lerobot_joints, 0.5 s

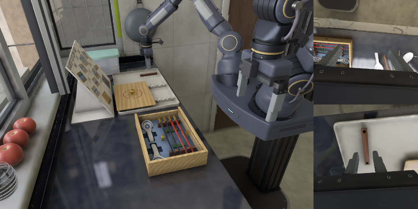R joints 35 32 -4 86 -18 51 -29, 418 -516 66, -1 0 -100, 0 100 0, 32. L joints -17 -10 -25 109 -25 79 -3, 311 347 276, 0 0 -100, 0 100 0, 110. Torso joints 524. Base. Camera 639 733 557, -18 -84 -52, -97 23 -4
{"right_j1.pos": 35.5, "right_j2.pos": 32.4, "right_j3.pos": -4.2, "right_j4.pos": 85.6, "right_j5.pos": -17.6, "right_j6.pos": 50.7, "right_j7.pos": -29.0, "right_grip.pos": 29, "left_j1.pos": -17.4, "left_j2.pos": -10.0, "left_j3.pos": -25.1, "left_j4.pos": 109.0, "left_j5.pos": -24.7, "left_j6.pos": 78.5, "left_j7.pos": -2.7, "left_grip.pos": 100, "t1.pos": 524.5, "forward.pos": 0.0, "left.pos": 0.0, "turn_left.pos": 0.0}

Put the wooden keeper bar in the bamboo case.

{"right_j1.pos": 35.9, "right_j2.pos": 33.9, "right_j3.pos": -4.2, "right_j4.pos": 85.8, "right_j5.pos": -17.5, "right_j6.pos": 48.7, "right_j7.pos": -28.9, "right_grip.pos": 29, "left_j1.pos": -17.5, "left_j2.pos": -10.0, "left_j3.pos": -25.1, "left_j4.pos": 108.9, "left_j5.pos": -24.7, "left_j6.pos": 78.5, "left_j7.pos": -2.7, "left_grip.pos": 100, "t1.pos": 524.4, "forward.pos": 0.0, "left.pos": 0.0, "turn_left.pos": 0.0}
